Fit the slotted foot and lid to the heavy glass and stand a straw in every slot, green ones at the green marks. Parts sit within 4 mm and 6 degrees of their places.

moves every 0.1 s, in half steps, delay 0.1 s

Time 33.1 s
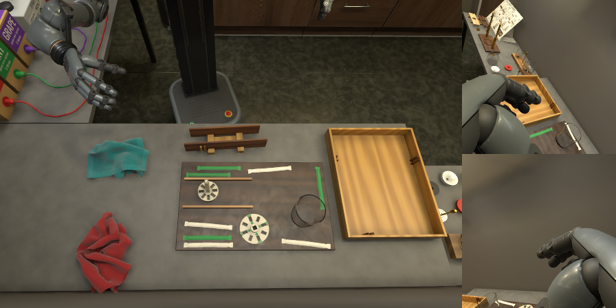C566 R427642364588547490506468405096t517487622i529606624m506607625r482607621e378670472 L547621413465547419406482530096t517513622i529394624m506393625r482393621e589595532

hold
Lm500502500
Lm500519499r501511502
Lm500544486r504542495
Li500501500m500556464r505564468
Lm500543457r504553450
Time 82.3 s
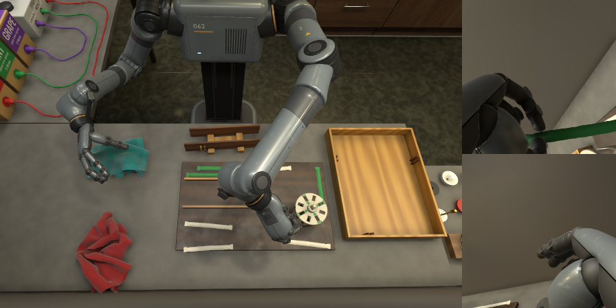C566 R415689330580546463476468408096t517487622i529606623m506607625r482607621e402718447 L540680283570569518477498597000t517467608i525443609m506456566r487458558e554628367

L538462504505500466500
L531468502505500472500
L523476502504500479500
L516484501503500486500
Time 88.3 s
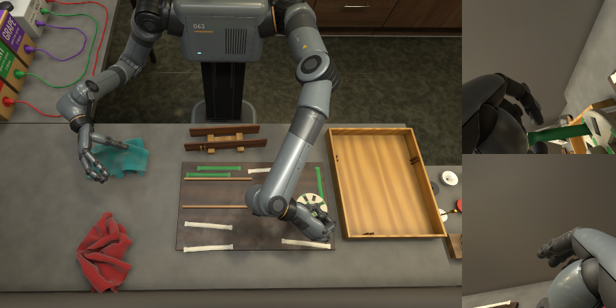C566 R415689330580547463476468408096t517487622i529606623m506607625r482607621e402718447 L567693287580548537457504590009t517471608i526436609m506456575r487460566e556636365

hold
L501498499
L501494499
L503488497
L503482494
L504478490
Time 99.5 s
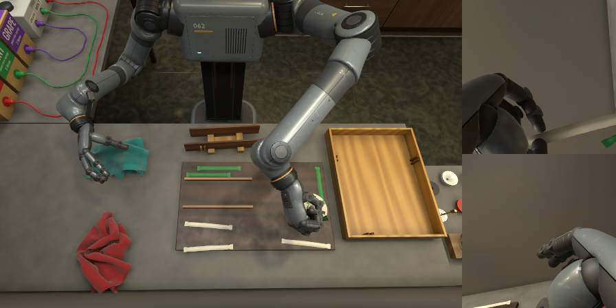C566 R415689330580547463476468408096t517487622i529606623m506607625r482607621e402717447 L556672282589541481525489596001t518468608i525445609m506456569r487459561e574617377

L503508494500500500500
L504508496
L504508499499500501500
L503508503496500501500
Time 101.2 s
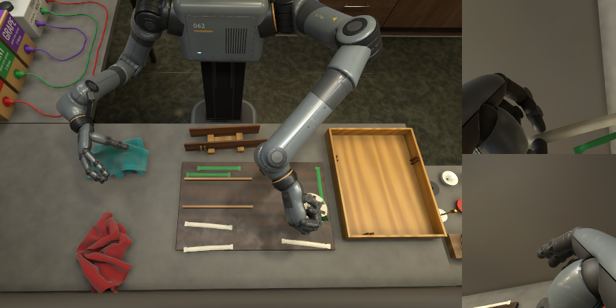C566 R415689330580547463476468408096t517487622i529606623m506607625r482607621e402717447 L558682284588542479525495597001t518468608i525445609m506456569r487459561e576620376

L503536506
L502526507497500500500
L502516507494500500500
L500512506494500500500
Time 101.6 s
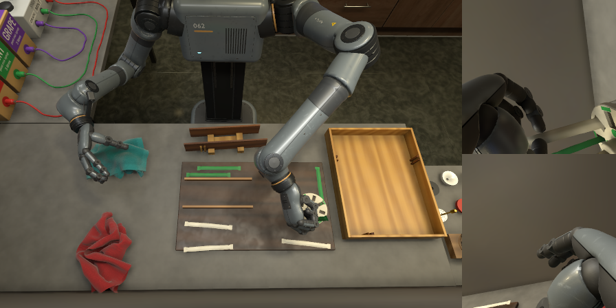C566 R415689330580547463476468408096t517487622i529606623m506607625r482607621e402717447 L558690286588543479525495597001t518468608i525445609m506456569r487459561e576623375

L501510504496500499500
L500510503
L501506501500500500500
hold
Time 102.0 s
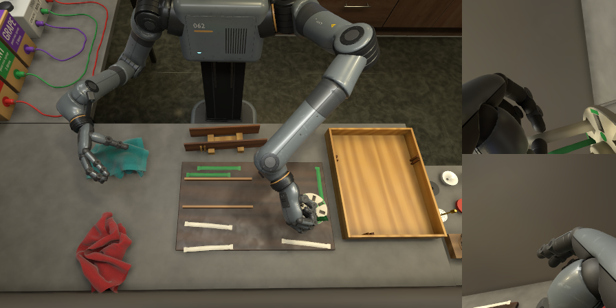C566 R415689330580547463476468408096t517487622i529606623m506607625r482607621e402717447 L559692286588542478525498597001t518468608i525445609m506456569r487459561e576623374

hold
L500500500
hold
Lt500498499i500503498
Lt500499500i500501500
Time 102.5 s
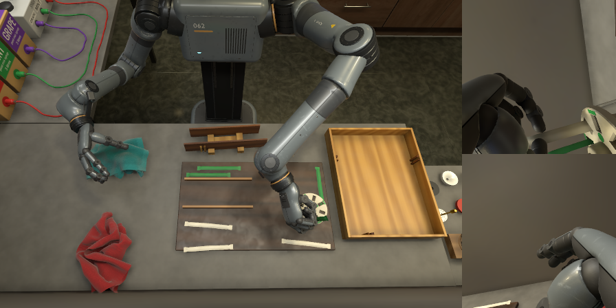C566 R415689330580547463476468408096t517487622i529606623m506607625r482607621e402717447 L559693286588542478525498597001t518468608i525445609m506456569r487459561e576624374

Lt500501500i500499500
Li500498500
Lt500503500i500497500
Lt500506500i501492500m500500502r500500502
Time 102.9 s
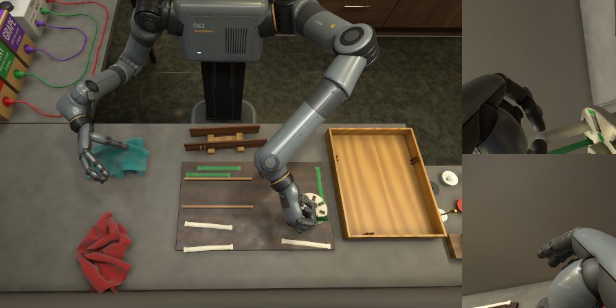C566 R415689330580547463476468408096t517487622i529606623m506607625r482607621e402717447 L559693286588542478525498597003t518469608i525444609m506456569r487459561e576624374

Lt500510500i501488500m500500504r500501504
Lt500513501i502484500m500500504
Lt500516506i502483503m500500504r500500503
Li501487503r500500502
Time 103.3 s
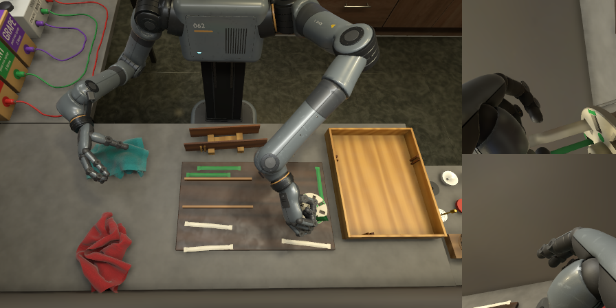C566 R415689330580547463476468408096t517487622i529606623m506607625r482607621e402717447 L559693286588542478525498597021t518480608i526429610m506456573r487460565e576624374

Lt500506502i501492503
hold
hold
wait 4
L499496499
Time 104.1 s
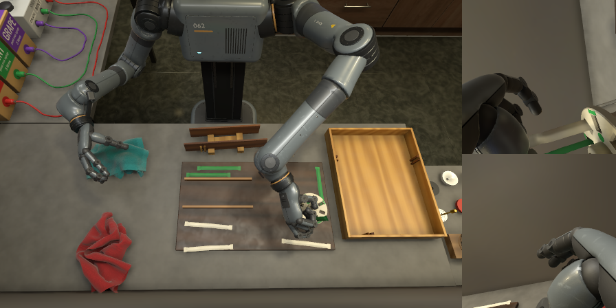C566 R415689330580547463476468408096t517487622i529606623m506607625r482607621e402717447 L559693286588542478525498597035t518489612i527419613m506456575r487460566e576624374

L499490496
L497484494
L497482492
L496478490
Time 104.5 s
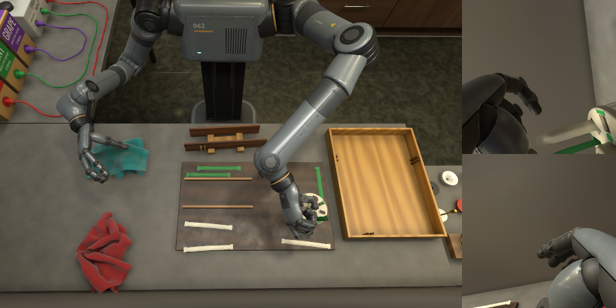C566 R415689330580547463476468408096t517487622i529606623m506607625r482607621e402717447 L558690285588542478525498597035t518489612i527419613m506456575r487460566e576623375

L491476492500500503500
L482480502500500508500
L473486513500500514500
L461498526500498523500
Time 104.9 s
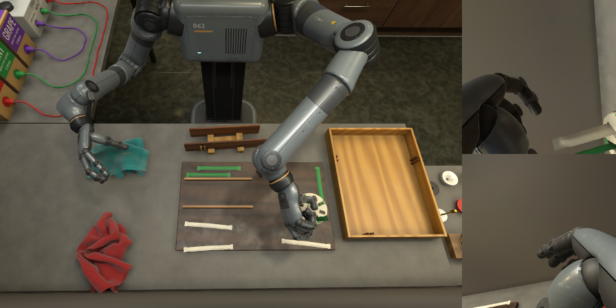C566 R415689330580547463476468408096t517487622i529606623m506607625r482607621e402717447 L555686285586545478525499597035t518489612i527419613m506456575r487460566e575621375

L452508535499498530500
L446518542501498534500
L443524545501496537500
L440526545499496538500
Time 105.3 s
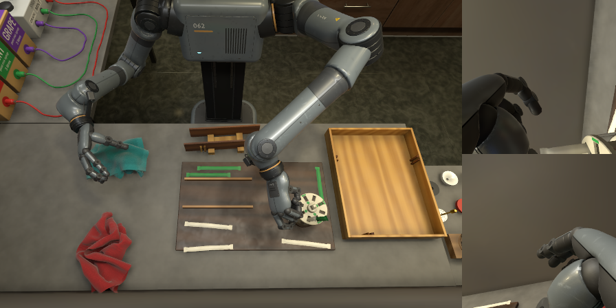C566 R415689330580546463476468408096t517487622i529606623m506607625r482607621e402717447 L544689293574563479524504597035t518489612i527419613m506456575r487460566e578620377

L440524545499494538500
L440524545501494537500
L440524545502494535500e503504500
L440524542501494537500
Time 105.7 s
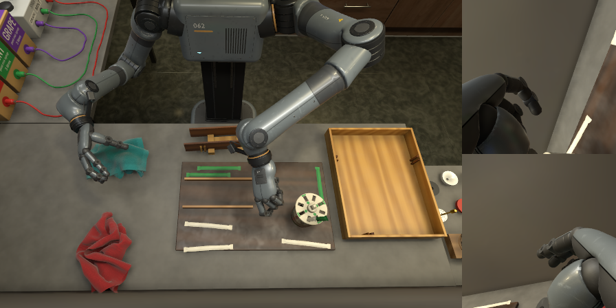C566 R415689330580546463476468408096t517487622i529606623m506607625r482607621e402717447 L533694301558580481519509598035t518489612i527419613m506456575r487460566e580622377

L440524542501492537500
L443526542501492537500
L443526542501492537500
L444524541502492535500
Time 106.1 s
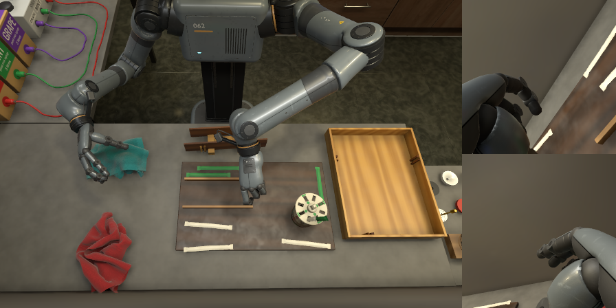C566 R415689330580546463476468408096t517487622i529606623m506607625r482607621e402717447 L517701312532593485509513599035t518489612i527419613m506456575r487460566e581624377

L444524541502492535500
L446524542501492537500
L448524542501492537500
L451524542501492537500
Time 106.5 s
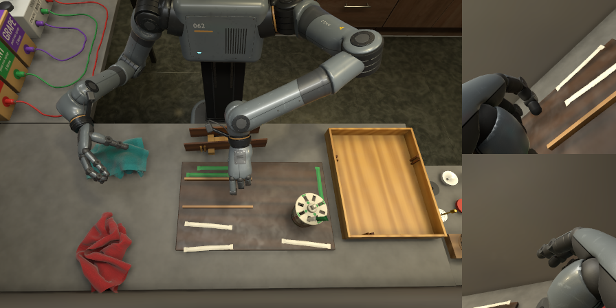C566 R415689330580546463476468408096t517487622i529606623m506607625r482607621e402717447 L505706321507599487499513599035t518489612i527419613m506456575r487460566e581628375

L451524542499492538500
L454526542498492537500
L454526542498494537500
L461522537499496533500
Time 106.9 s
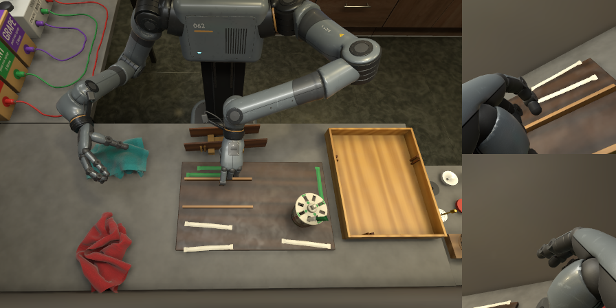C566 R415689330580547463476468408096t517487622i529606623m506607625r482607621e402717447 L493711330481597486490512599035t518489612i527419613m506456575r487460566e582634374

L468518533498496528500
L476514524498496520500
L485510516499498513500
L492504509
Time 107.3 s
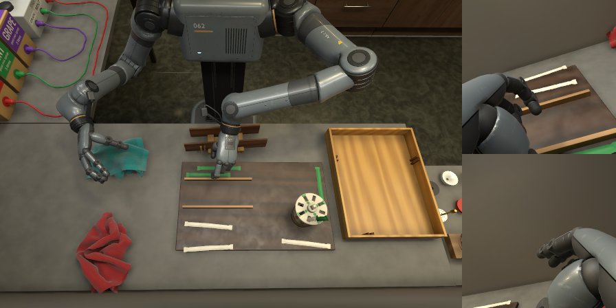C566 R415689330580547463476468408096t517487622i529606623m506607625r482607621e402717447 L487715336464592484485511598035t518489612i527419613m506456575r487460566e583640373

hold
hold
L501500499
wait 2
L486510497
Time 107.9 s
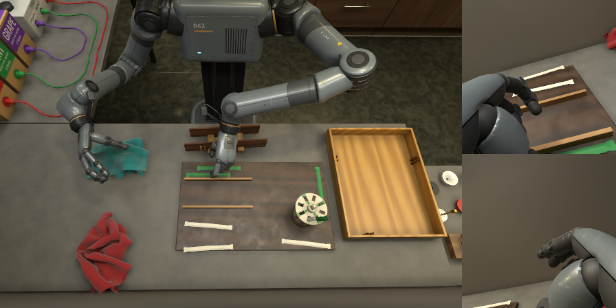C566 R415689330580547463476468408096t517487622i529606623m506607625r482607621e402717447 L486715337463591484485511598035t518489612i527419613m506456575r487460566e583641373

L470520493500500497500
L452534489500498494500
L439542488500498492500
L436546488500498492500
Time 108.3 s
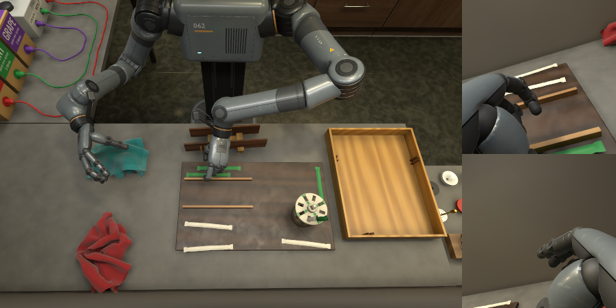C566 R415689330580547463476468408096t517487622i529606623m506607625r482607621e402717447 L479720335465592484484511598035t518489612i527419613m506456575r487460566e576644370

L446542490
L467536493500500497500
L489528497
L507518498
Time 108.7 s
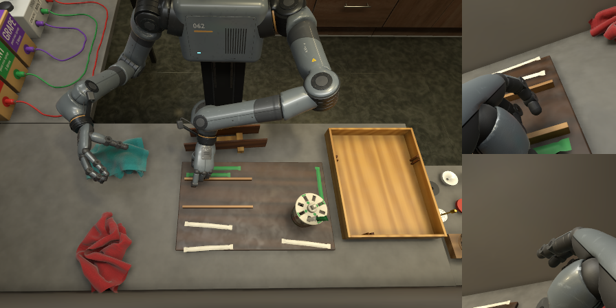C566 R415689330580547463476468408096t517487622i529606623m506607625r482607621e402717447 L469729333469594484484511598035t518489612i527419613m506456575r487460566e562651365

L518510501
L533502501
L544500501
L552500501
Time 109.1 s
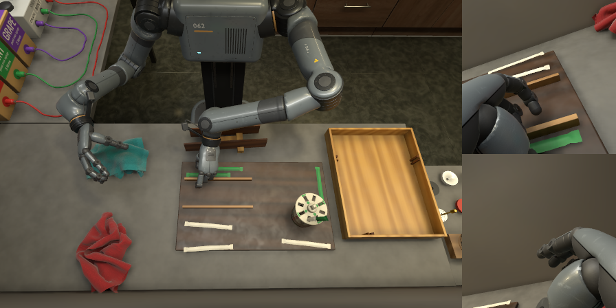C566 R415689330580546463476468408096t517487622i529606623m506607625r482607621e402717447 L474731333469594484484512598035t518489612i527419613m506456575r487460566e565652366

L555500500
L554498499
L548498499
L533494501
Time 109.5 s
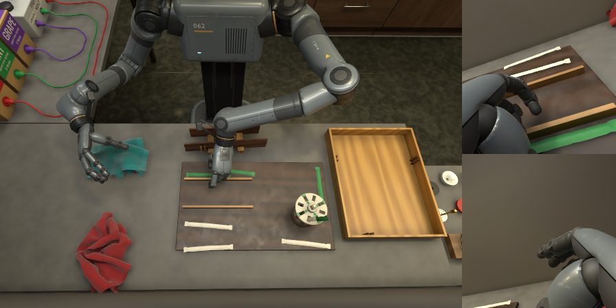C566 R415689330580546463476468408096t517487622i529606623m506607625r482607621e402717447 L485731333469594484484512598035t518489612i527419613m506456575r487460566e575649369

L516488501e511484505
L504482499e501482501
L499480499
L497488500
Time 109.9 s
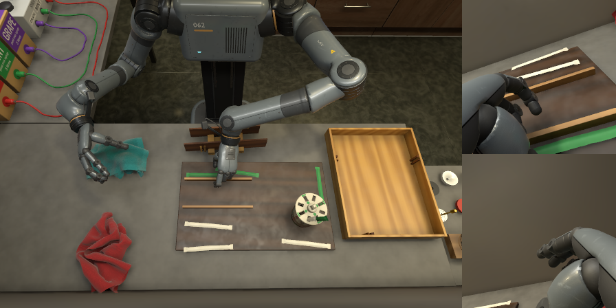C566 R415689330580546463476468408096t517487622i529606623m506607625r482607621e402717447 L488728333469594484484512598035t518489612i527419613m506456575r487460566e579646371

L499494501
hold
hold
L508496500t500497496i500503496
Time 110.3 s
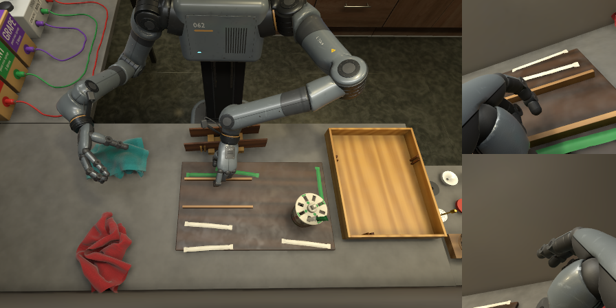C566 R415689330580546463476468408096t517487622i529606623m506607625r482607621e402717448 L488727333469594484484511598035t518489612i527419613m506456575r487460566e579645371

L521494501501502501500t499491496i499508496
L538488504504504504500t500488497i499512497
L552482506506506506500t500489499i499511499
L567480506509508506500t500491500i499505500
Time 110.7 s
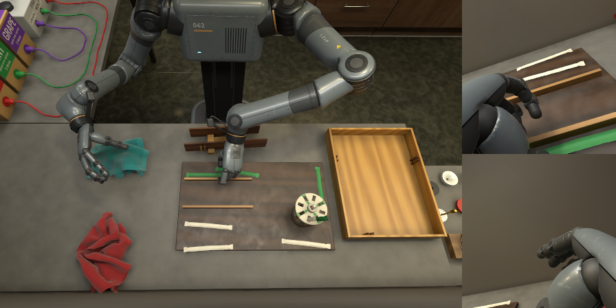C566 R415689330580546463476468408096t517487622i529606623m506607625r482607621e402717448 L494725334467593486486509599021t517479608i526428609m506456575r487460566e584643373

L576484507510508507500t500500499i500501499m500500499r500500499
L582490507510510507500t500505500i500502500m500500501r500500501
L585494507511510508500t500501500i500504500
L584498509511510508500t500498500m500500501r500500501
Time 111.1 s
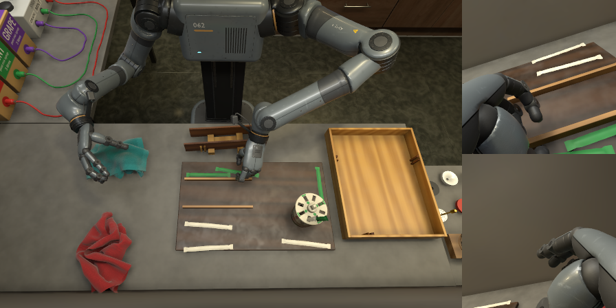C566 R415689330580546463476468408096t517487622i529606623m506607625r482607621e402717447 L510722335462592495493502600017t517478608i526432609m506456575r487460566e599637386

L584502509510508507500t500496500i500503500
L574504507510508507500t500495500
L564502506509508506500t500499499i500502499m500500499r500500499
L547500503506506503500t500499500i500501500
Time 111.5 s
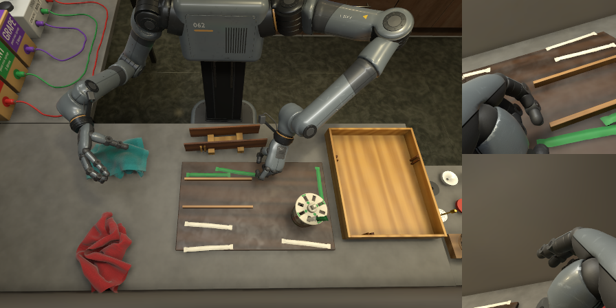C566 R415689330580546463476468408096t517487622i529606623m506607625r482607621e402717447 L526722337457590504499495600011t517473608i526436609m506456575r487460567e610633401

L528500502503504503500t500501500
L513502501t500498499i500503499m500500498r500500498
L504502501501500501500t500500499i500499500m500500501r500500501
Lt500498500m500500501r500500501
